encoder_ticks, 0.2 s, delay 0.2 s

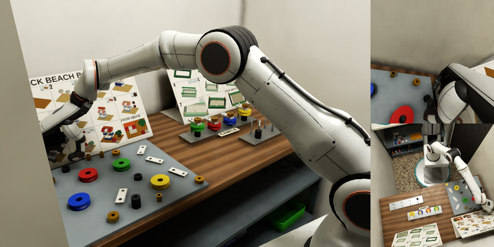R joints -29 48 61 17 54 -72, 691 465 866, 0 -2 -100, 35 93 -1, 16, tips 24 41 155, 25 93 157, 9 62 106, -14 57 94, -30 56 85. Torso joints 427. Base. Camera -155 471 1330, 81 -41 -41, -45 -89 -1
1717,2591,2744,2245,2662,1233,16,24,41,155,25,93,157,9,62,106,-14,57,94,-30,56,85,427,0,0,2048

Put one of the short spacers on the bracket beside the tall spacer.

1718,2589,2748,2247,2660,1231,16,24,40,155,25,93,157,9,62,106,-14,57,94,-30,55,85,427,0,0,2048
